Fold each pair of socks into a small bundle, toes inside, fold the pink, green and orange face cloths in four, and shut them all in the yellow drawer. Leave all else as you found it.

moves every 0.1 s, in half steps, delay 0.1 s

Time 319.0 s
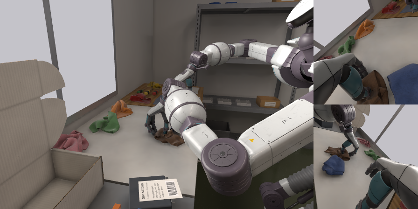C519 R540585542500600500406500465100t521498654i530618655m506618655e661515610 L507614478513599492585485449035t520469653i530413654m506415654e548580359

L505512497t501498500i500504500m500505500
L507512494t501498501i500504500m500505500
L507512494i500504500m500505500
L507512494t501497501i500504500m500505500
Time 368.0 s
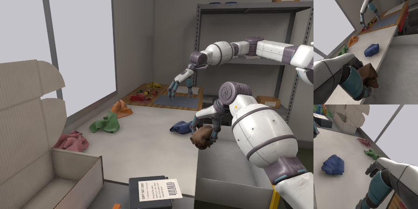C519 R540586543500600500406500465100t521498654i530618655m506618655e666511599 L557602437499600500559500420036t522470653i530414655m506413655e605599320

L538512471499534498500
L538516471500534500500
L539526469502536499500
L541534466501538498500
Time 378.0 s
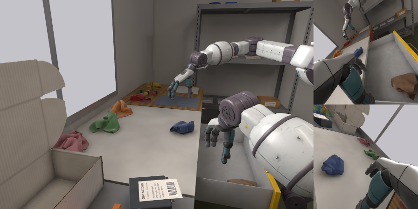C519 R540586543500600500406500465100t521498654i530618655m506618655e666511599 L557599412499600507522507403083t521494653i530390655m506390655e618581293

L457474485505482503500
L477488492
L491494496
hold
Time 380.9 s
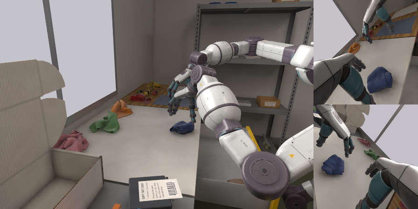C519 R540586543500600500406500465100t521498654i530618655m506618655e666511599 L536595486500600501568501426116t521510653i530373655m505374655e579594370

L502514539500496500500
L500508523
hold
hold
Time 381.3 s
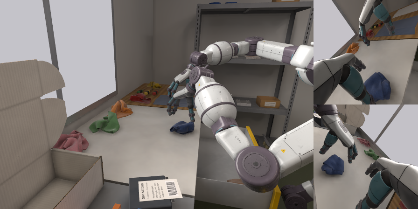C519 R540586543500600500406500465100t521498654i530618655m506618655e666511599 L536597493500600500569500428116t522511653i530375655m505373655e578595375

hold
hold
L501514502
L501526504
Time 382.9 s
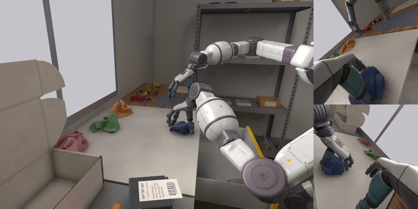C519 R540586543500600500406500465100t521498654i530618655m506618655e666511599 L536615494499600501569502428116t522511653i530375655m505373655e585603372

hold
Lt500498500m500500499
Li500500499m500499500
Lt500493502i500501500m500501500
Lt500499501i500497499
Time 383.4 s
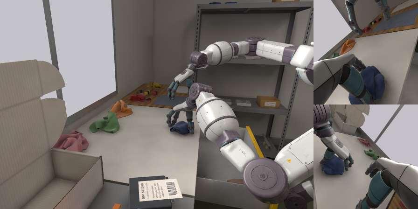C519 R540586543500600500406500465100t521498654i530618655m506618655e666511599 L536615494499600501569502428114t522509653i530378656m505372655e585603372

Lt499500500i500497499m500504500
Lt499495501i500499500m500502500
Lt500484502i500506501m501505500
Lt500501500i500496499m500501500
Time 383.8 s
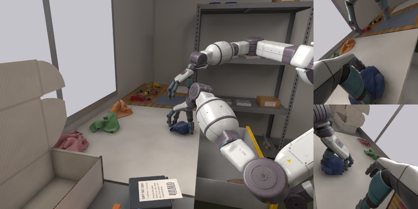C519 R540586543500600500406500465100t521498654i530618655m506618655e666511599 L536615494499600501569502428106t521504654i530379656m505376655e585603372

Lt500503499m500501500
Lt500501499i500498499m500502500
Lt500494501i500503501m500503500
Lt500504499i500497499m500501500
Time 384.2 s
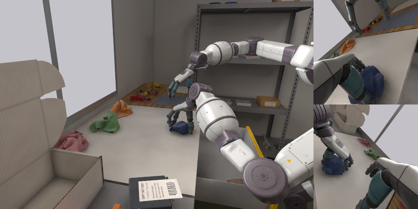C519 R540586543500600500406500465100t521498654i530618655m506618655e666511599 L536615494499600501569502428100t521500655i530379656m506379655e585603372

Lt500504499i500498499m500501500
hold
Lt500501499
hold
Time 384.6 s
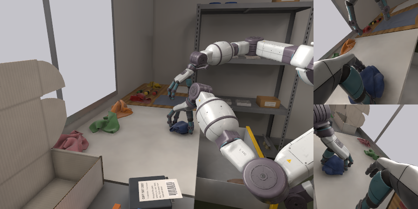C519 R540586543500600500406500465100t521498654i530618655m506618655e666511599 L536615494499600501569502428102t521504654i529382657m506380655e585603372

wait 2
Lt500494501m500502500
Lt500485502i500499500m500505500
Lt501478502i500505501m500507500
Lt501475500i500510502m500509500
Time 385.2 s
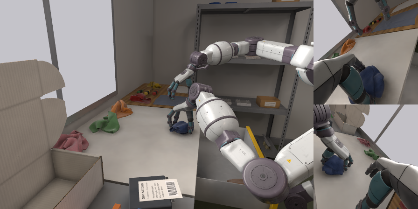C519 R540586543500600500406500465100t521498654i530618655m506618655e666511599 L536615494499600501569502428091t521495655i529382657m506383655e585603372

Lt501480499i500511501m500508500
Lt500486497i500511499m500508499
Lt500488496i500512496m500512498
Lt500496498i500507497m500511499
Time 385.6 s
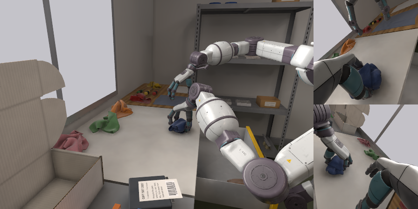C519 R540586543500600500406500465100t521498654i530618655m506618655e666511599 L536615494499600501569502428054t522470653i529397658m506394654e585603372

Lt500501499i500502498
Lt500508501i500497500m500501501
Lt499515502i500495500m500495501
Lt499519502i500493500m500492501
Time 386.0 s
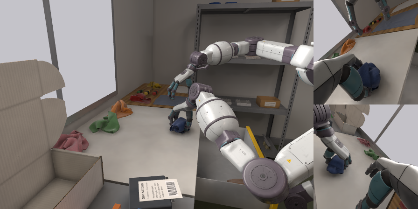C519 R540586543500600500406500465100t521498654i530618655m506618655e666511599 L536615494499600501569502428054t522475653i529399655m506401654e585603372

Lt499515500m500493500
Lm500496500
Lt500503500
hold
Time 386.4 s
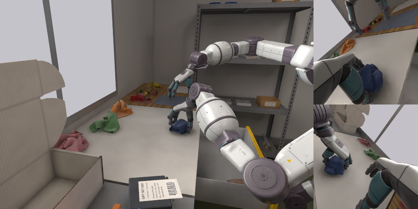C519 R540586543500600500406500465100t521498654i530618655m506618655e666511599 L536615494499600501569502428075t521490653i529394655m506394654e585603372

Lt500497500m500502500
Li500503500m500503500
Lt501492500i500504500
Lt501483499i500511499m500506499
Lt502474497i500516499m500509499
Lt501476496i500516498m500511499
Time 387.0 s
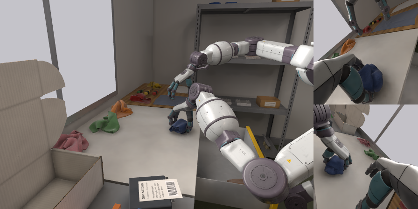C519 R540586543500600500406500465100t521498654i530618655m506618655e666511599 L536615494499600501569502428055t522477653i529402654m506400654e585603372

Lt501486497i500512498m500510499
Lt500496500i500506499m500508500
Lt499503501i500502500
Lt499504502i500500501m500503501
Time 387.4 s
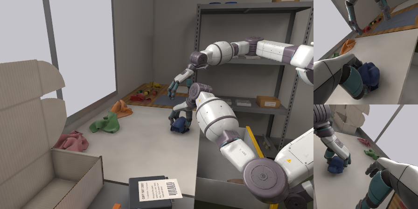C519 R540586543500600500406500465100t521498654i530618655m506618655e666511599 L536615494499600501569502428029t522463651i529415653m506412653e585603372

Lt499504502m500502501
Lt499503501
Lm500502500
Lm500502500
Lt500501500
hold
Lt500501501i500499501
L500496500e493492498
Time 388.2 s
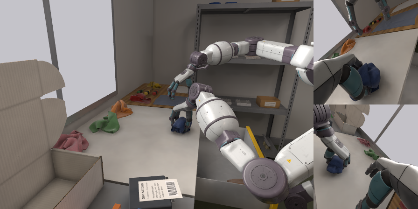C519 R540586543500600500406500465100t521498654i530618655m506618655e666511599 L536615494499600501569502428033t521468653i529414655m506415654e585603372

L500490500
L500480500i501501500m500501500
L502474499t500499500
L502470499i500502500
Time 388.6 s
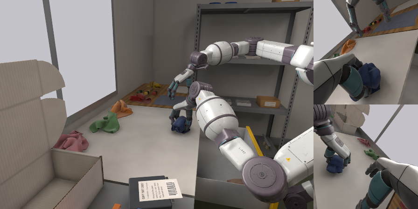C519 R540586543500600500406500465100t521498654i530618655m506618655e666511599 L536612494499600501569502428033t521468654i530414655m506415654e583601372

L500470500m500501500
L501472498
L503474495500502500500t500499500m500501500
L510476489498506501500m500501500
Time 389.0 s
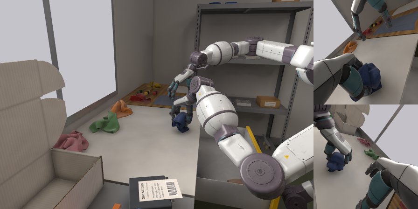C519 R540586543500600500406500465100t521498654i530618655m506618655e666511599 L537606494499600502569502428032t521468654i530415655m506416655e582599373

L516476481498508499500
L522474473499512498500t500499500m500501500
L524476467499514498500i500501500
L522480467499514498500m500501500
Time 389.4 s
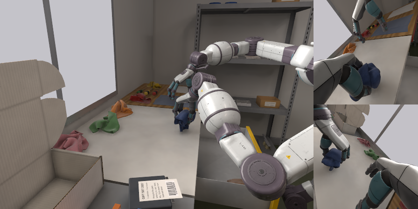C519 R540586543500600500406500465100t521498654i530618655m506618655e666511599 L541601489499600501563501423031t521467654i530415655m506416655e581598368

L520486474498512499500t500498500
L513492486498508499500i500501500m500501500
hold
L500500500i500502500m500502500
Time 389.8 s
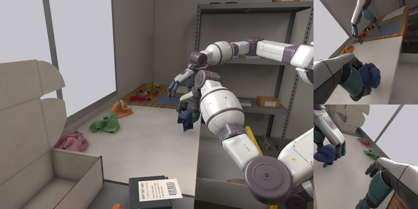C519 R540586543500600500406500465100t521498654i530618655m506618655e666511599 L543599485499600500559500419029t522466654i530416655m506417655e581597365

Lt500498499
hold
hold
hold
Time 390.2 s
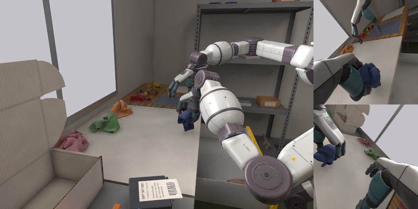C519 R540586543500600500406500465100t521498654i530618655m506618655e666511599 L543599485500600500559500419027t522465653i530417655m506418655e581597365

hold
L513500486500504500500
L528500472500510500500
L544500455502516499500
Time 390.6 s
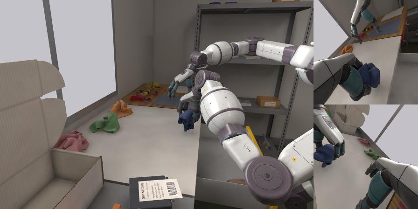C519 R540586543500600500406500465100t521498654i530618655m506618655e666511599 L546599483500600500556500417027t522465653i530417655m506418655e582597362

L554502446502520499500
L557504443499522498500
L558504445499524498500
L555504448499524498500
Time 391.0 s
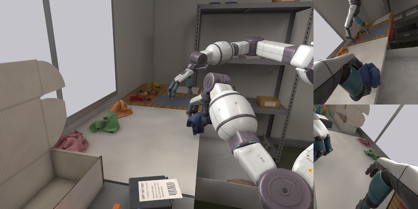C519 R540585543500600500406500465100t521498654i530618655m506618655e666511599 L557600472499600500544501410027t522465653i530417655m506418655e586599350

L553506451499522498500e520494437
L552508453499522498500
L550512456499524498500
L549520458499524498500
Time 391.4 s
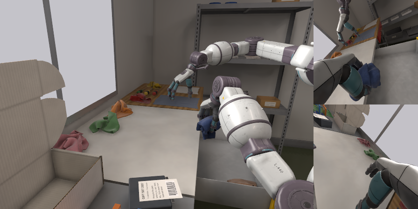C519 R540586543500600500406500465100t521498654i530618655m506618655e666511599 L567601463499600501529501404027t522465653i530417655m506418655e591598338

L547530460499526498500
L545540461499526498500
L544546463499526498500
L543548466499524498500
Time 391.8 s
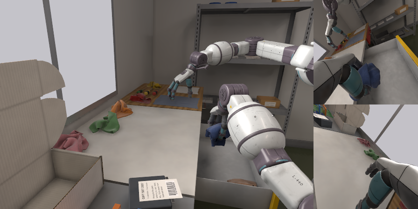C519 R540586543500600500406500465100t521498654i530618655m506618655e666511599 L577608455499600500512500401027t522465653i530417655m506418655e598599327

L541550468499522498500
L540548473499518498500
L537546478499516498500
L538542480500514500500
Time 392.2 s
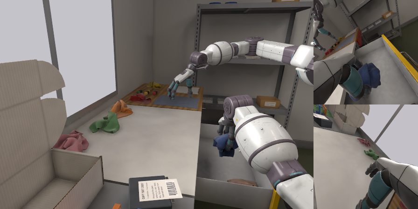C519 R540586543500600500406500465100t521498654i530618655m506618655e666511599 L585618449500600500498500400027t522465653i530417655m506418655e605600320

L538542480500512500500
L537542482500512500500
L535542482499510498500
L531542485499508498500
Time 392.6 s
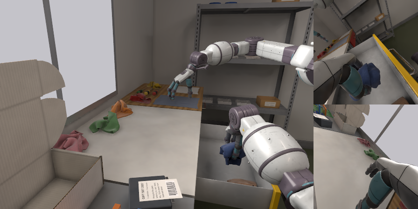C519 R540586543500600500406500465100t521498654i530618655m506618655e666511599 L593627445500600500489500401027t522465653i530417655m506418655e611601314

L526540489500508500500
L521540492500508500500
L515538496500506500500
L513536501500504500500
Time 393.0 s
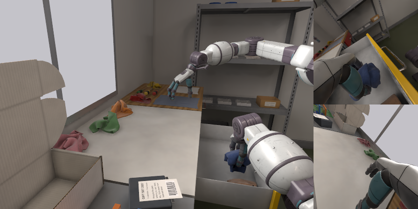C519 R540586543500600500406500465100t521498654i530618655m506618655e666511599 L597634444500600500485500401027t522465653i530417655m506418655e615602312

L512532505500504500500
L510528506
L508526506500502500500
L506524509
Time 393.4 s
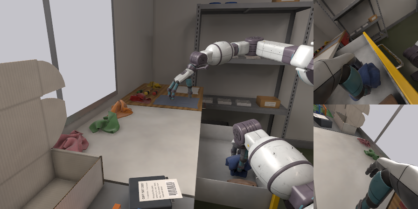C519 R540586543500600500406500465100t521498654i530618655m506618655e666511599 L599641445500600500483500402027t522465653i530417655m506418655e617604312

L506524509
L505522509
L505520511
L506516513
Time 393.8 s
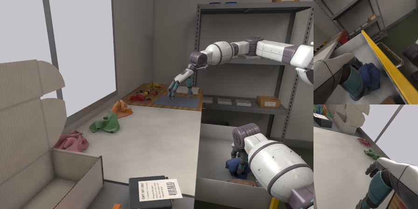C519 R540586543500600500406500465100t521498654i530618655m506618655e666511599 L600645447500600500483500401027t522465653i530417655m506418655e619606314

L506514513
L505510511
L502506508
L501502504
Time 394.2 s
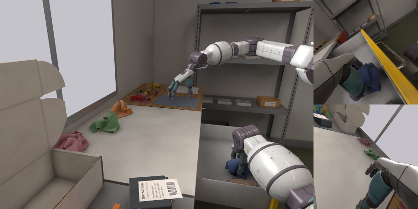C519 R540586543500600500406500465100t521498654i530618655m506618655e666511599 L601647449500600500483500401027t522465653i530417655m506418655e619608316

hold
hold
L503500495
L506500490
L507502486
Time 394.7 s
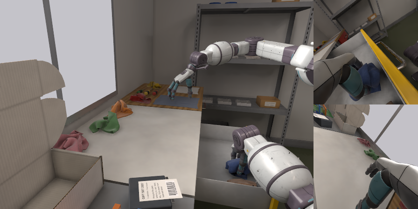C519 R540586543500600500406500465100t521498654i530618655m506618655e666511599 L601647448500600500483500401027t522465653i530417655m506418655e619608315

L507502486
hold
hold
hold
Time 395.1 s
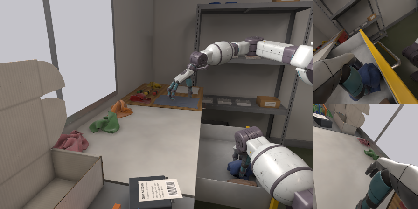C519 R540586543500600500406500465100t521498654i530618655m506618655e666511599 L602647447500600500483500401027t522465653i530417655m506418655e620607313

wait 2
Lt500506501i500495500m500494500
L501500502t500513501i500488500m500487500
Lt500516500i500486499m500485499
hold
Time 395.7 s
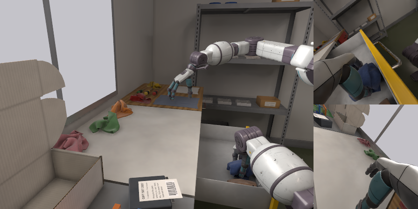C519 R540586543500600500406500465100t521498654i530618655m506618655e666511599 L602647447500600500483500402050t522477654i530406655m506407655e620607314

Lm500495500
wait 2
Lt500501500i500499500m500499500
Lt500503500i500497500m500497500
hold
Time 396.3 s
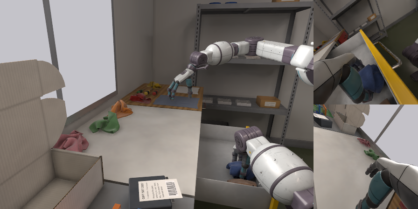C519 R540586543500600500406500465100t521498654i530618655m506618655e666511599 L602647447500600500483500402061t522482653i530402654m506401655e620607314

hold
hold
hold
L501500502t500502500i500498500m500498500
Lt500504500i500497500m500497500
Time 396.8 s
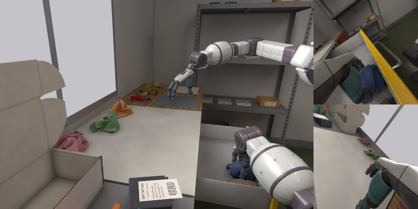C519 R540586543500600500406500465100t521498654i530618655m506618655e666511599 L602647447500600500483500401066t522485653i530399654m506398655e620607314

Lt500503500
hold
Lt500501500i500498500m500498500
L501500502t500503500i500496500m500497500
Lm500497500
hold
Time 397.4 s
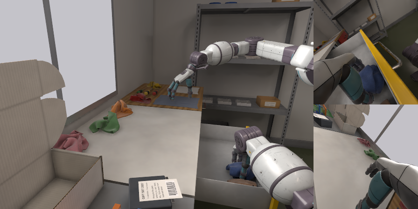C519 R540586543500600500406500465100t521498654i530618655m506618655e666511599 L602647447500600500483500402075t521489653i530394654m506394655e620608314

hold
Lt500501500
Lt500503500i500498500m500498500
L501500502t500504500i500497500m500497500
Lt500503500
hold
Lt500502500i500498500m500498500
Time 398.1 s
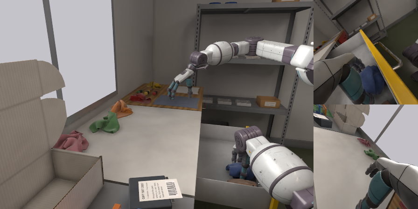C519 R540586543500600500406500465100t521498654i530618655m506618655e666511599 L602647448500600500483500402083t521494653i530390654m506390654e620608314

Lt500503500i500497500m500496500
L501500502t500503500m500497500
hold
hold
hold
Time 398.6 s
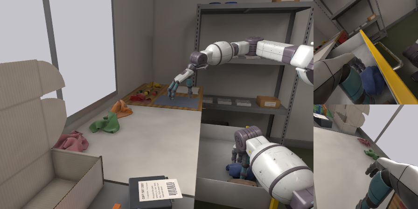C519 R540586543500600500406500465100t521498654i530618655m506618655e666511599 L602647448500600500483500402089t521497653i530387654m506387654e620608315

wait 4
L500492500
L500484500
L500474500
L499468498
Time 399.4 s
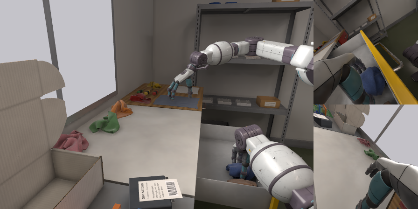C519 R540586543500600500406500465100t521498654i530618655m506618655e666511599 L602645448500600500483500402089t521497653i530387654m506387654e619607315

L498462499
L496458499
L496456501
L494456500
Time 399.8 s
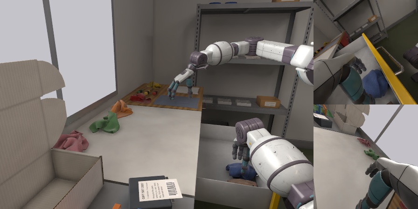C519 R540586543500600500406500465100t521498654i530618655m506618655e666511599 L602637448500600500483500402089t521497653i530387654m506387654e616605315

L484454496500498500500
L473452491500494500500
L460450488500492500500
L449448487500490500500
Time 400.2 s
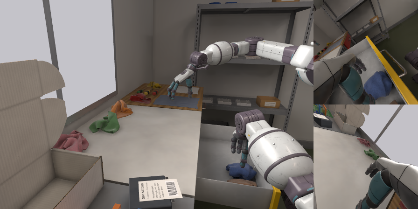C519 R540585543500600500406500465100t521498654i530618655m506618655e666511599 L595626446500600500487500401089t521497653i530387654m506387654e612602315

L444448484499490498500
L442446484499488498500t500498500i500502500m500502500
L440446483500486500500t500497500i500504500m500501500
L437446482501482502500t500499500i500503500m500501500
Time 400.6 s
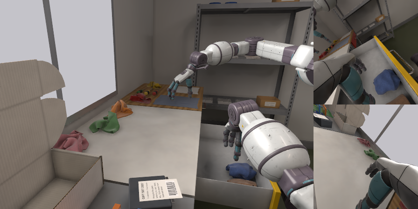C519 R540586543500600500406500465100t521498654i530618655m506618655e666511599 L585616443500600500494500400086t521496653i530389654m506388654e607596314

L435446480502480499500t500499500
L428444480502478501500t500493501i500505501m500503500
L422444479502474501500t500499500i500503500m500501500
L420444480502472501500t500497500i500503500m500504500
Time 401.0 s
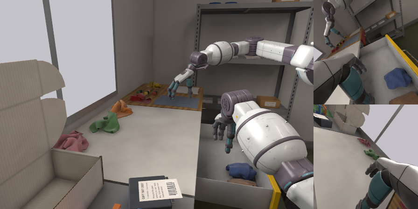C519 R540586543500600500406500465100t521498654i530618655m506618655e666511599 L569604439500600502512502401080t522492654i530394655m506390655e604591312

L419446484504472501500t500498500i500502500m500505500
L416450489504474501500t500497500i500503500m500505500
L418456497502474501500t500497500i500503500m500505500
L418458503502474501500t500497500i500504500m500505500
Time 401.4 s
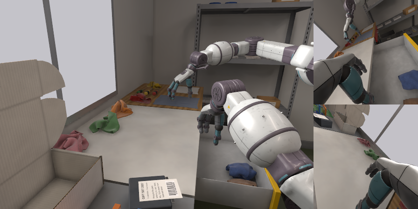C519 R540585543500600500406500465100t521498654i530618655m506618655e666511599 L555595437499600504528504404073t522489654i530397655m506395655e599587314

L418462510503474503500t500497500m500505500
L416464512503476503500t500497500i500504500m500505500
L414466512503476503500t500497500i500504500m500504500
L411468515503476503500t500496500i500505500m500504500
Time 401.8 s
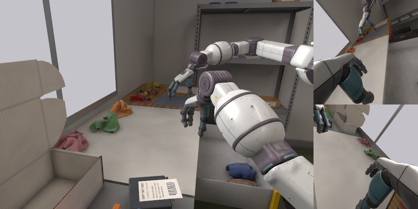C519 R540586543500600500406500465100t521498654i530618655m506618655e666511599 L538587439498600506544507410064t522486654i530401655m506402655e592585320

L410470518501476504500t500496500i500504500m500504500
L406472521501476504500t500496500i500504500m500504500
L404474521503476503500t500496500i500504500m500504500
L406478521503476503500t500496500i500504500m500503500
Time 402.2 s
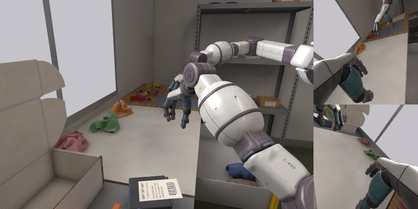C519 R540586543500600500406500465100t521498654i530618655m506618655e666511599 L516581443496600508560509420053t522481654i530407655m506407655e584583330

L422484517501480504500t500495500m500502500
L443490513501486504500t500495500i500501500
L471496508t500495499i500503499m500502499
Lt500499500i501500500m500501500
